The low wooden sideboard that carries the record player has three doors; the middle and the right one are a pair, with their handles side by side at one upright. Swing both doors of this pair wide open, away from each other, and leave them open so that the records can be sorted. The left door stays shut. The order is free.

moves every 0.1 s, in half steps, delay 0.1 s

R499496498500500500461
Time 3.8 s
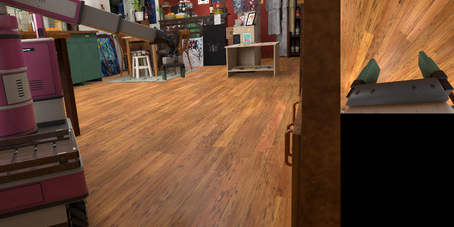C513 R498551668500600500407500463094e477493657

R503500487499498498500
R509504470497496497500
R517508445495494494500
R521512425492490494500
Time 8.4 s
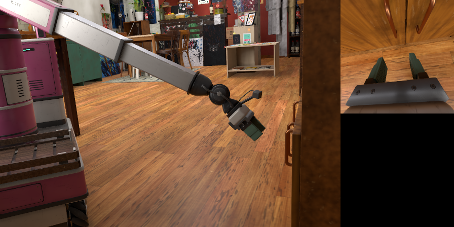C513 R570585507565571472460500408055e517539526

R542496481
R564498471
R577498465
R574496465
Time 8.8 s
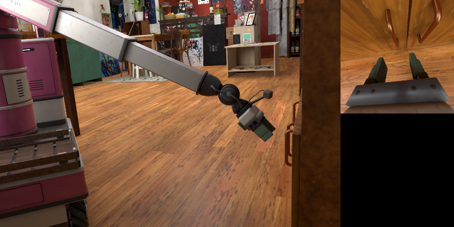C513 R582585502565571472460500408055e528539521

R562496472
R543496480
R530498486
R515496493
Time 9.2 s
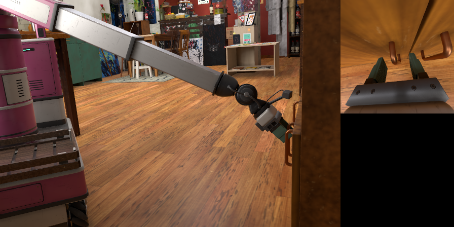C513 R592585497565571472460500408055e538539516

hold
hold
hold
R500498500500498500460
R500498500500498500460
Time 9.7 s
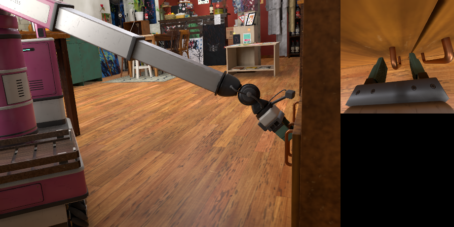C513 R593585497565571472460500408055e539539516

R499496498500500500460
R499496498500500500460
R500496500500500500477
hold
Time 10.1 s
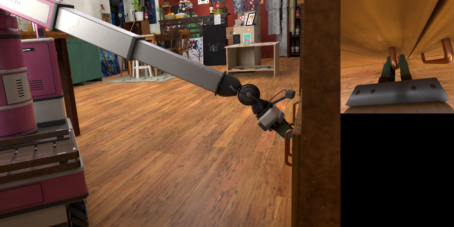C513 R593585497565571472461500408015e539539516

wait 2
R497496500
R491496505499504498500
R482496510499508498500
R467496520500514500500
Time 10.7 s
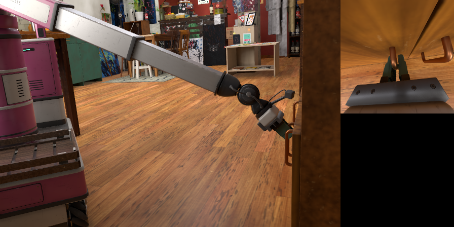C513 R592585497564571471459500409010e539539516

R452496529500520500500
R441496541500526500500
R435496551500532500500
R433498560500534500500
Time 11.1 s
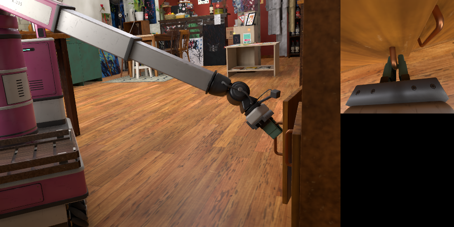C513 R582585504559571461445500416010e532539525

R434498567500536500500
R436498573501538502500
R441498577501538502500
R447498580501536502500
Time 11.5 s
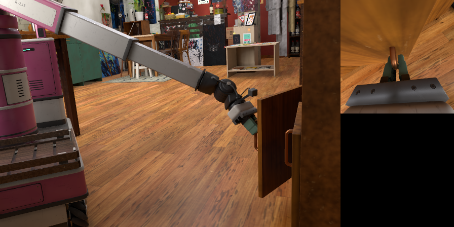C513 R567585520545570445423500436010e523539549

R452498583501536502500
R459498586501538502500
R463498587501538502500
R470498589500536500500
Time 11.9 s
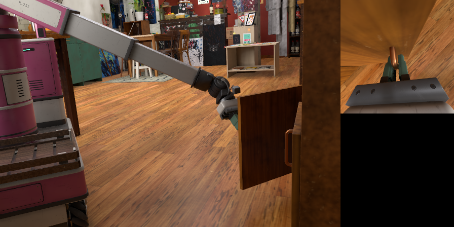C513 R558585537529570435409500459010e522539569

R475498593500536500500
R483498592503538500500
R488498593503538500500
R495498595502536499500
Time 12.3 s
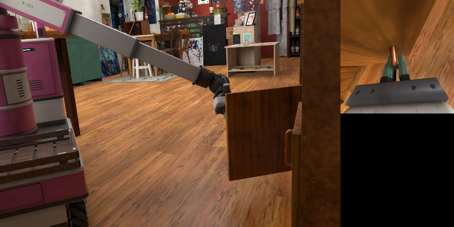C513 R554585556510570430401500485010e526539589

R501498595502536499500
R507498593502538499500
R514498592502538499500
R521498592502538499500
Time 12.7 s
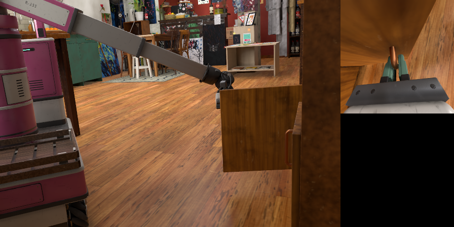C513 R555585576491570429401500512010e537539607

R527498589502536499500
R533498587502536499500
R537498583502536499500
R537498573502532499500
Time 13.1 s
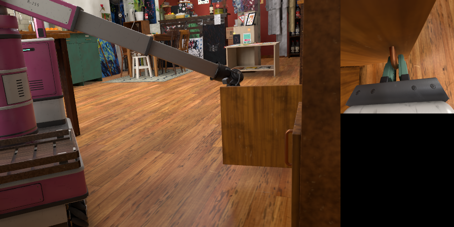C513 R560585592475570434406500535010e548539618

R535498562502528499500
R527498545500520500500
R521498532500514500500
R510498515502508499500
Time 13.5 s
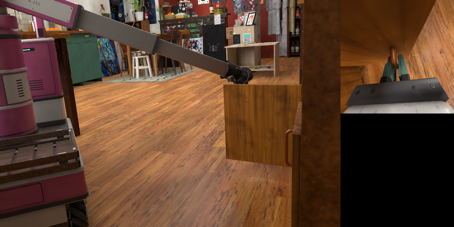C513 R567585604463570439414500551010e561540628

hold
R497498500
hold
R497498500500498500540
R498498501500498500540
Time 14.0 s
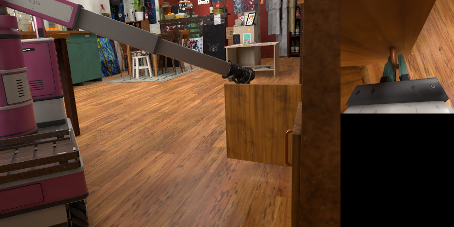C513 R568585605462570440416500554011e564540629

R500498503502500499540
R501496502500500497513
R504496505
R511498522
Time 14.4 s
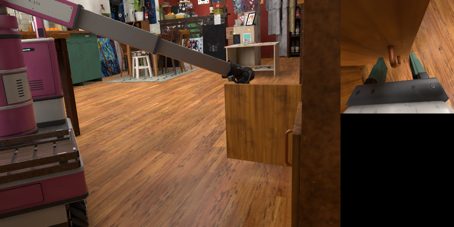C513 R568585606462571440415500553055e564540630

R514498543
R501496567500496500500
R480496579500492500500
R447496577500482500500
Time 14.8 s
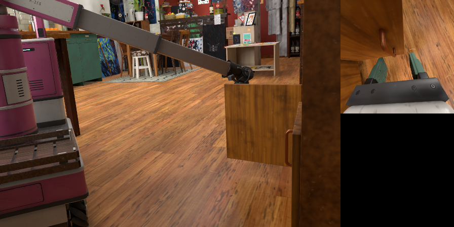C513 R568585619464571439414500551055e563540642

R423496561500474500500
R403496536501468502500
R396496506501468502500
R399496472500468500500
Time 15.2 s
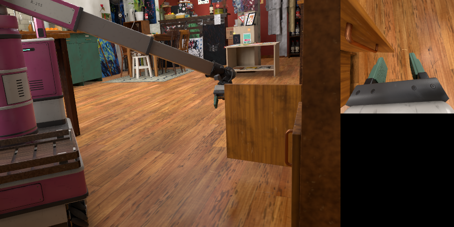C513 R549585627477571433405500532055e539540651

R410496444502470499500
R424498423502470499500
R439496407500468500500
R459496397500468500500
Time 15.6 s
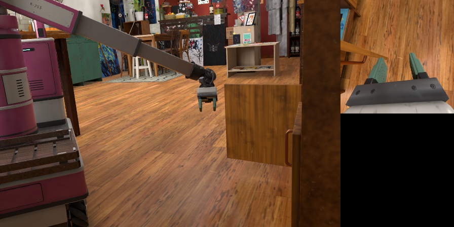C513 R534585612493571430400500510055e515538639

R475498391500468500500
R488496388500470500500
R495496387500468500500
R502496387500468500500
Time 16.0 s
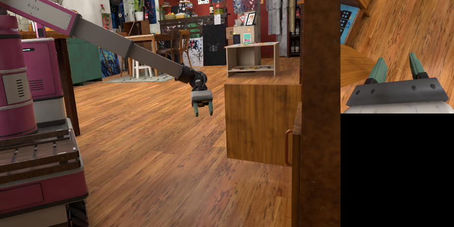C513 R531585589509571430401500487055e504538618

R507496386500468500500
R512496386500468500500
R517498388499468498500
R521496390499468498500
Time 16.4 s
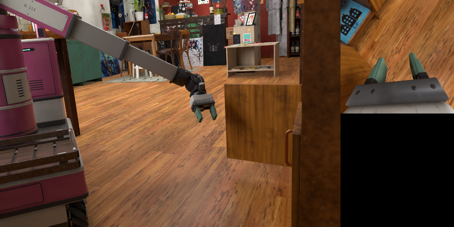C513 R533585565525571434406500465055e499538595

R523496390500470500500
R526496390500470500500
R529496391500468500500
R533496392500468500500
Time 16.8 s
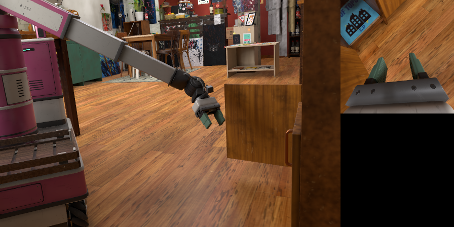C513 R538585545537571440415500447055e498537577

R536496393500468500500
R540498394499468498500
R544498396499470498500
R548498398500470500500
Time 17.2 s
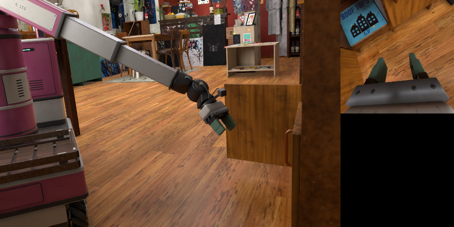C513 R548585521551571451431500427055e501538548

R552496400500468500500
R555496403500468500500
R560498406500468500500
R566498410500470500500
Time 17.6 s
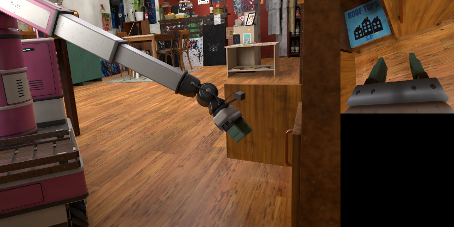C513 R558585503560571463447500415055e506538529

R571496413499474498500
R570496424499484498500
R567498437
R560496450
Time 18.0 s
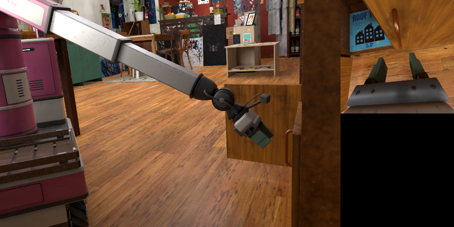C513 R573585486565571472461500408055e518539508

R555496463
R542498473
R532498482
R516496492
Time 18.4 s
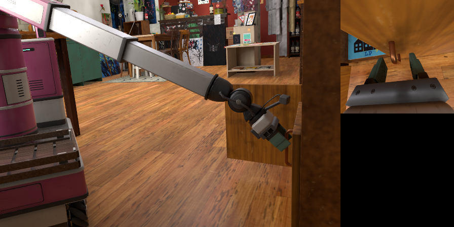C513 R584585479565571472461500408055e529540500

hold
hold
R499498498500500500460
R499498498500500500460
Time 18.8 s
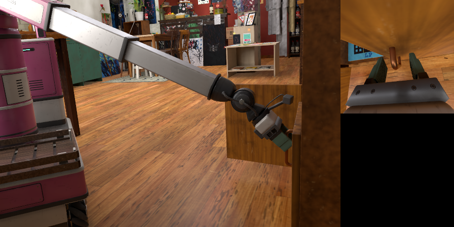C513 R585585479565571472461500408054e531540499

R500498500500500500460
R500496500500500500477
hold
hold
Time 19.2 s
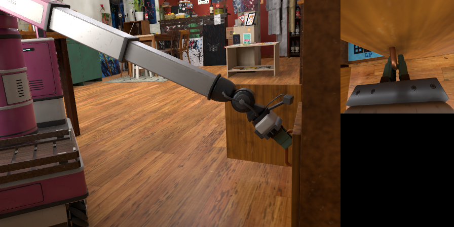C513 R585585479565571472461500408010e532540499

R497496500
R490496500500496500500
R478496505500492500500
R461496509500486500500
R443496513500480500500
R429496514500474500500
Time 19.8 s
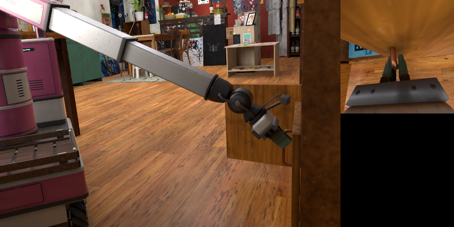C513 R582585480567571476466500406010e528540499

R418496513500470500500
R408496508500466500500
R404498504500464503500
R402498495500462503500
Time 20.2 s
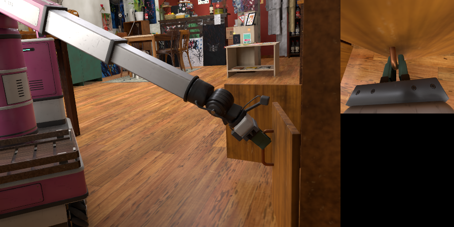C513 R563585483571570493490500401010e505539494

R403498489500462503500
R402498482498462501500
R406498477500464500500
R408498470500464500500
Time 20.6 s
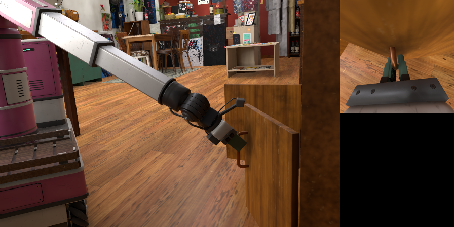C513 R544585481570570512517500402010e487539483

R411498464498464501500
R413498458498462501500
R417498452498462501500
R419498445498462501500
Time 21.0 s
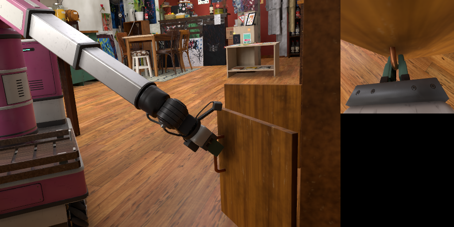C513 R528585475565570528540500408010e477538473

R423498441498464501500
R428498435498464501500
R432498429498464501500
R436498426500462500500
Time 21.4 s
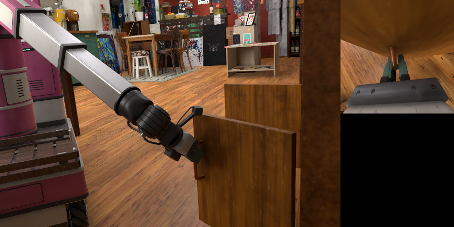C513 R510585462554570546565500424010e465538450

R442498423500462500500
R448498418500462500500
R453498414498464501500
R459498412498464501500
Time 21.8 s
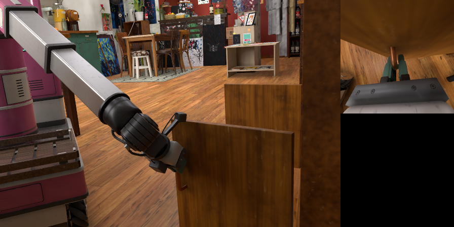C513 R499585448541570558581500442010e462539435

R466500411500464500500
R473500416500466500500
R481500430500472500500
R490500446498480501500
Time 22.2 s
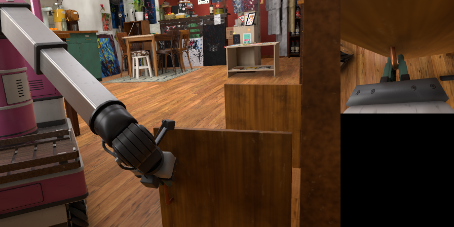C513 R491585431525570566593500464010e463539415

R494500461498486501500
R499500477498492501500
hold
hold
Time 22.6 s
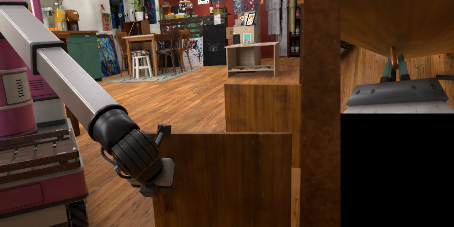C513 R489585422517570569597500476010e465540405

hold
R503500497500500500540
R502500496500500500540
R502500496498500501540
R499498493498502501540
